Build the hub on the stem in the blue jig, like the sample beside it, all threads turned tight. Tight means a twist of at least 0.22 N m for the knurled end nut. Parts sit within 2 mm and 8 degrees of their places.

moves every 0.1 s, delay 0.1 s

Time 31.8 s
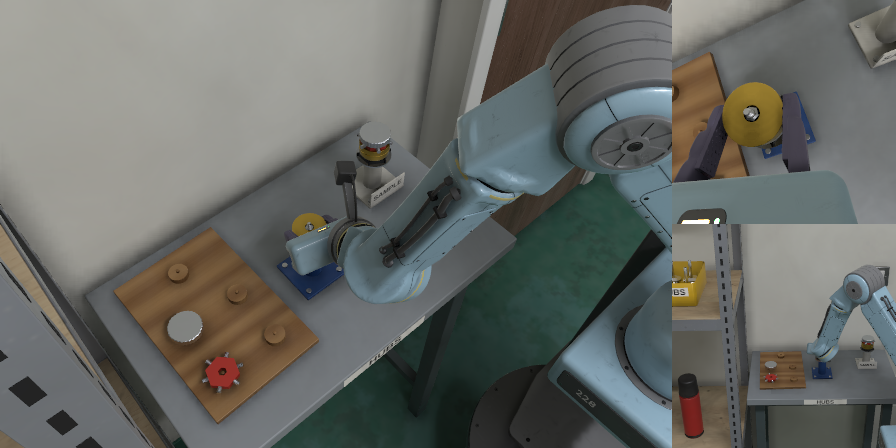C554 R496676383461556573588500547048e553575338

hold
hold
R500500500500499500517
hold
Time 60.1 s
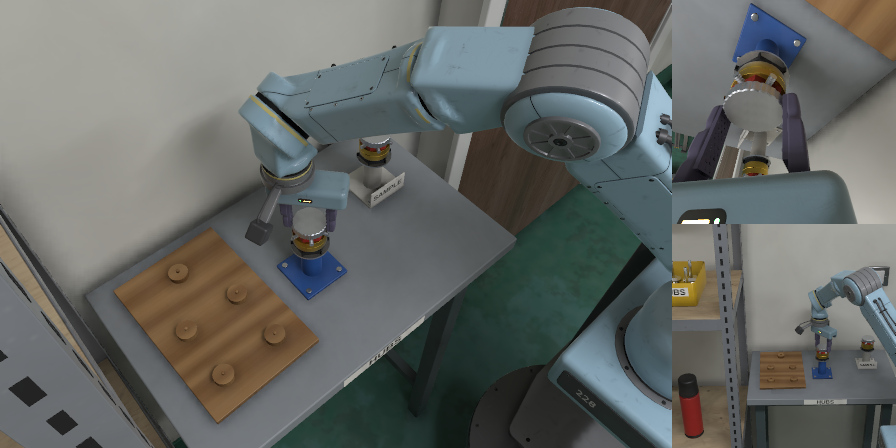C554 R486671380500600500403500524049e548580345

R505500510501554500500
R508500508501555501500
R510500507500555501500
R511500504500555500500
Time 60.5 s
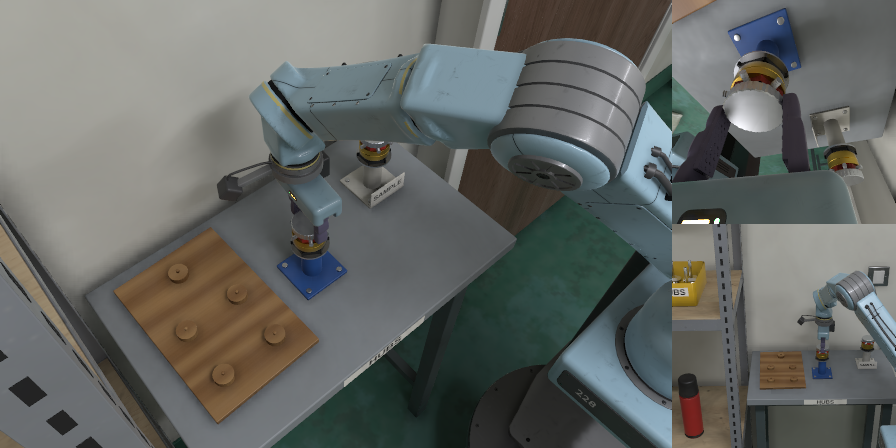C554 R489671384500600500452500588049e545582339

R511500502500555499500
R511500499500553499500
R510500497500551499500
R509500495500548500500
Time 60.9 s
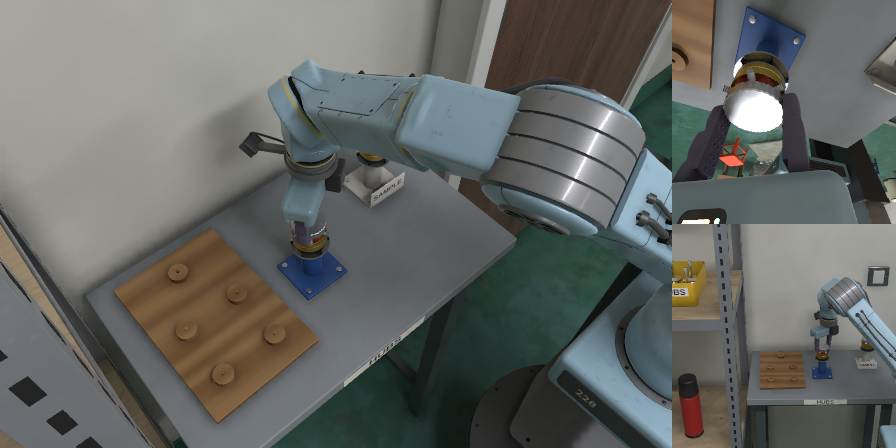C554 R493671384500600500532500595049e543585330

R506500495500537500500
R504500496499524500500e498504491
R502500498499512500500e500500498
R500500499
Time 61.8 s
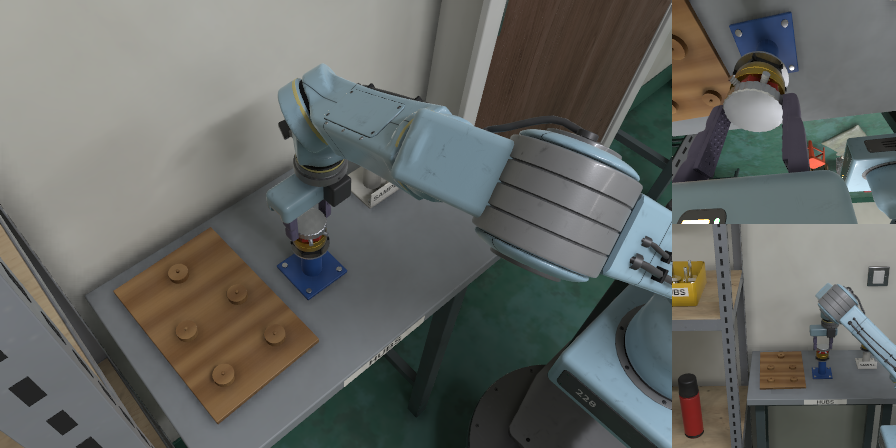C554 R496671383500600501574499567051e542589322

hold
R499501501499497500500
R499501503499489500500
R498500506500479500500
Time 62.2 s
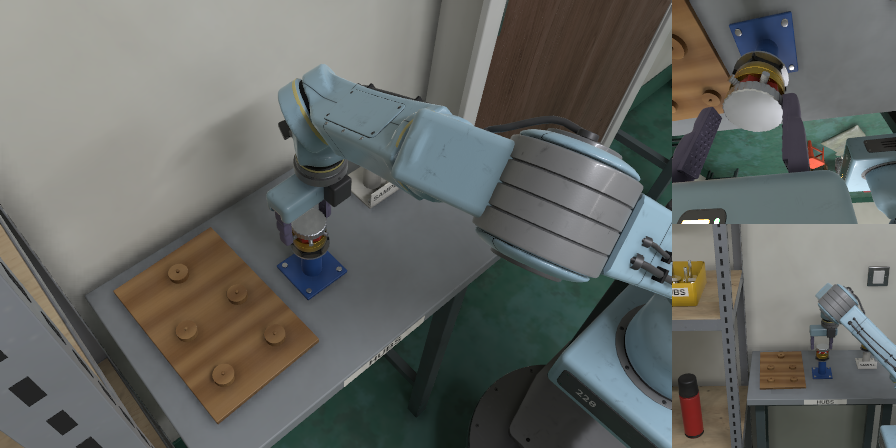C554 R496671383500600500573500569060e542588323

R495500507500466501500
R492500507500456500500
R489500505500450500500
R487500501500447500500
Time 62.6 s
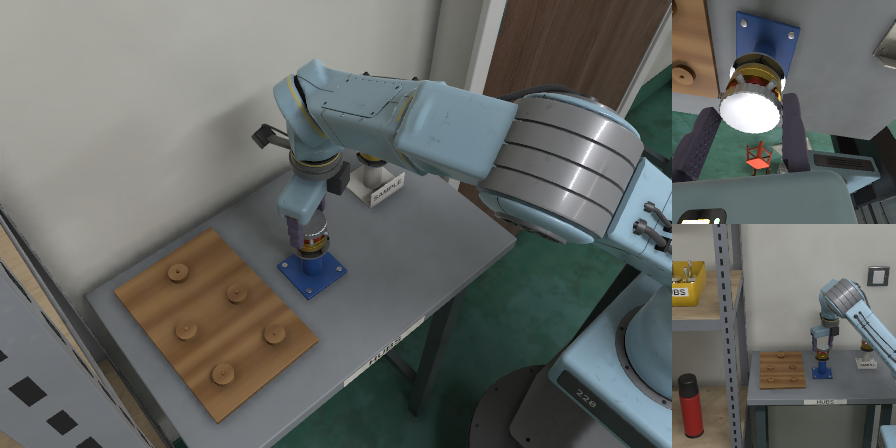C554 R494671386500600500532500595060e543585330

R486499499500445500500
R487499496500446501500
R489500493500446501500
R490500491501446500500
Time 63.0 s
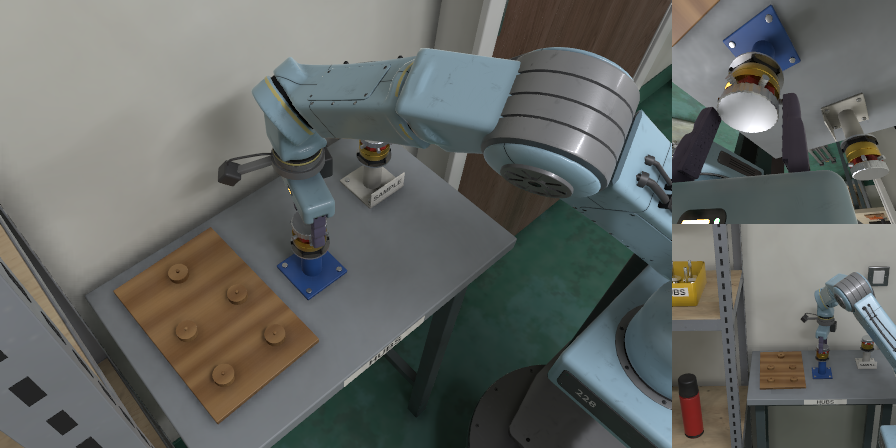C554 R488671385500600500452500588060e545583339

R492500489501445500500
R494500487500445500500
R497500487500447500500
R500500486500446500500
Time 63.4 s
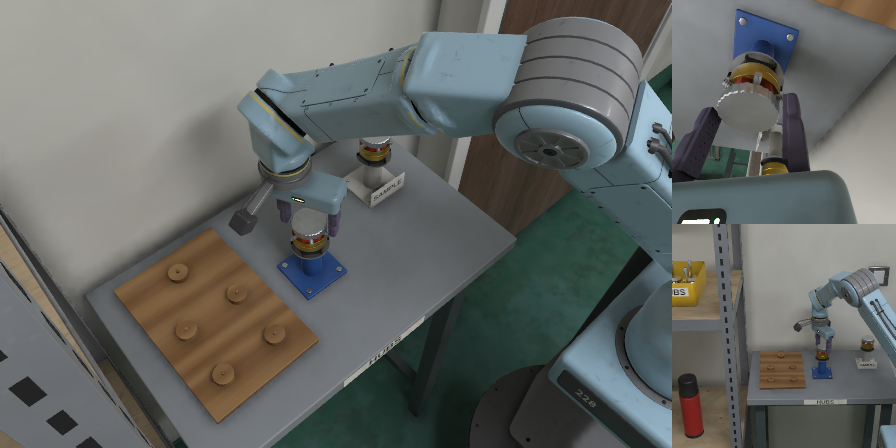C554 R484671380500600500403500524060e547581345

R503500487500446500500
R506499488500445500500e511492514
R508500489501446500500e512492514
R510500490501446500500
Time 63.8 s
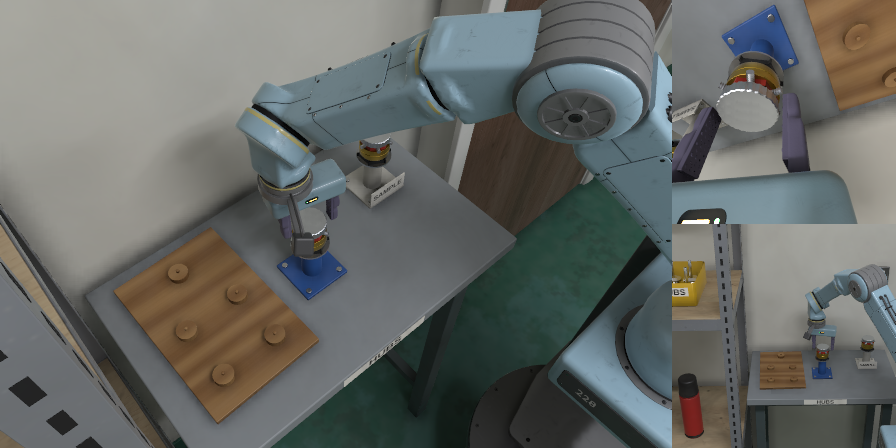C554 R485671375500600500417500444060e551577350

R512500492500445500500
R513500496500446500500
R513500499500446500500
R513500501500447500500
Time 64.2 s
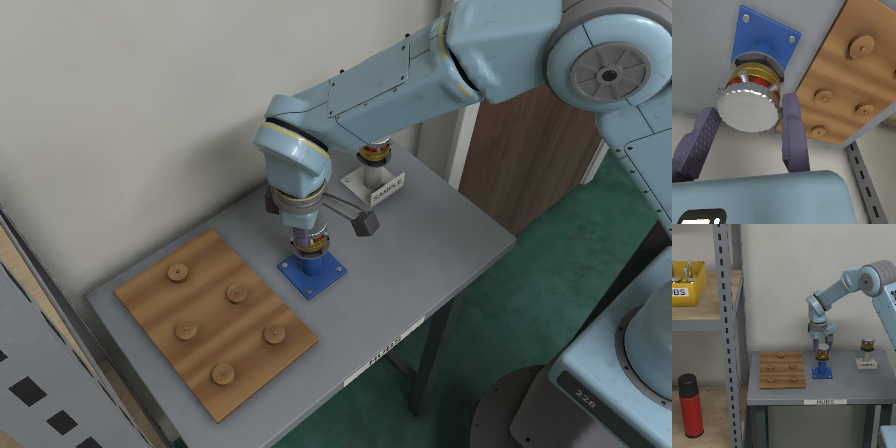C554 R490671371500600500486500401060e556574356

R513500504500445500500
R513500507500446500500
R511500509500445500500
R508500511500446500500
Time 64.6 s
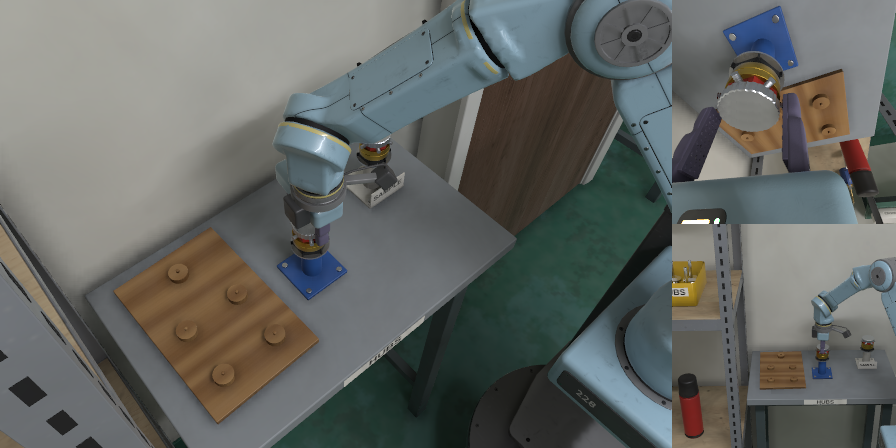C554 R496671373500600500563500423060e561572363

R506500512500447500500
R503500513500448500500
R500500513500448500500e505506524
R498501513500448500500e504508524
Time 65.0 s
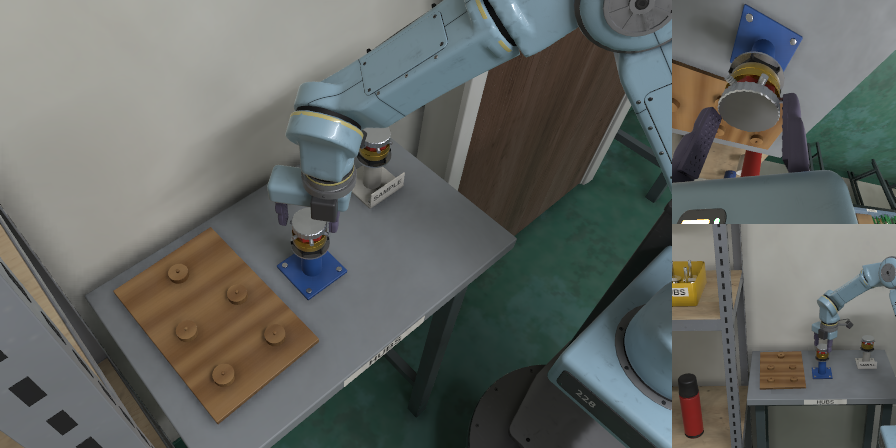C554 R499671378500600500600500493060e565572372

R496501511500450500500e502509521
R493500509500452500500
R491499506500461500500
R493500502500473500500
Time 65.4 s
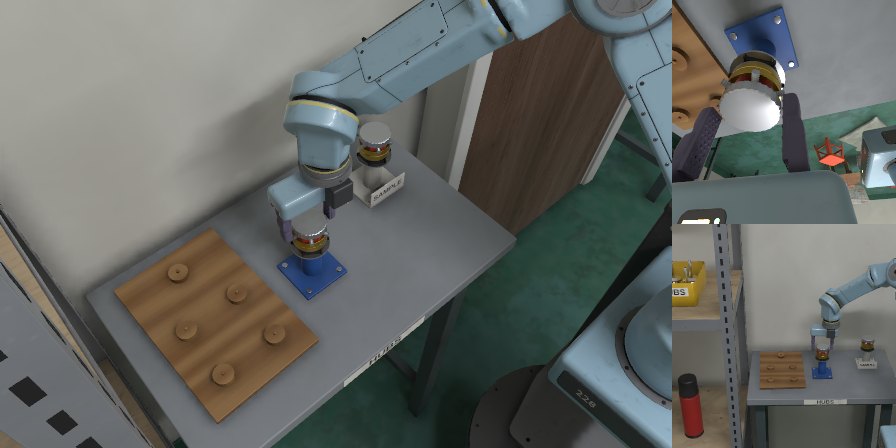C554 R497671383500600500577500564060e566576382

R496500500500486500500
R499501500500495500460
R500500499500499500460
R500500499500501500460
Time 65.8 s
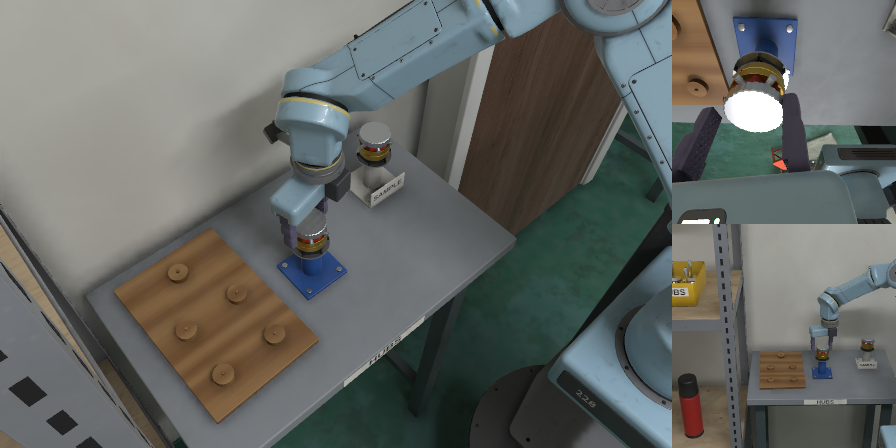C554 R495671384500600500557500582058e565578384

R500500500500501500460
R500500500500500500490
R500500500500500500490
R500500500500501500490
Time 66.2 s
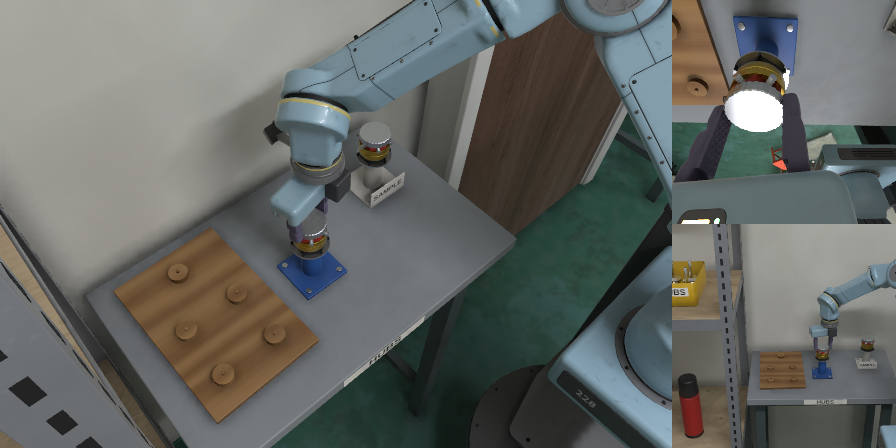C554 R495671383500600500558500582048e565578384

R501500499500509500500
R503500497500519500500
R505500495500533500500
R505500492500545500500
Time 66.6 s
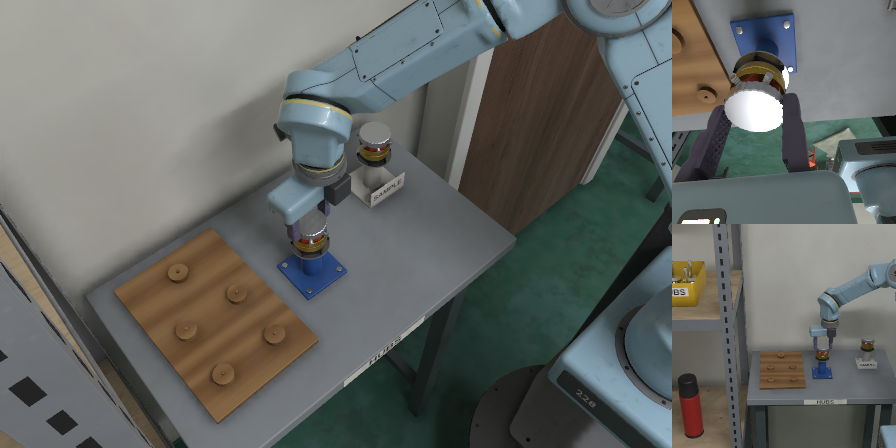C554 R496671383500600500574500568048e565577382

R504500491500549500500
R502500489500551500500
R500500489500552501500
R498500489500554501500
